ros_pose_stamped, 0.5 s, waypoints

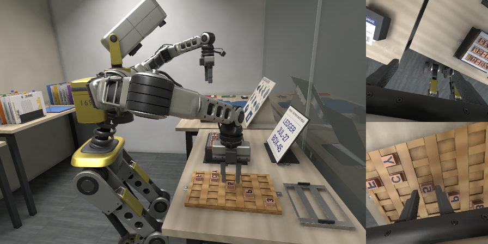R 428 -290 808, 0 0 -100, 97 -23 0, 33. L 447 276 1067, 0 0 -100, 0 -100 0, 110. Base. Camera 275 -892 1183, 2 96 -28, 100 -3 -5
right_pose: {position: {x: 0.4279, y: -0.2903, z: 0.8081}, orientation: {x: 0.784, y: 0.620, z: -0.001, w: 0.000}}
right_gripper: {position: 0.0327}
left_pose: {position: {x: 0.4466, y: 0.2758, z: 1.0672}, orientation: {x: 1.000, y: 0.000, z: 0.000, w: 0.000}}
left_gripper: {position: 0.1100}
base: {forward: 0.0000, left: 0.0000, turn_left: 0.000}

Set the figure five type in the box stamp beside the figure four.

right_pose: {position: {x: 0.4276, y: -0.2906, z: 0.7910}, orientation: {x: 0.784, y: 0.620, z: 0.000, w: 0.001}}
base: {forward: -0.0002, left: 0.0000, turn_left: 0.000}
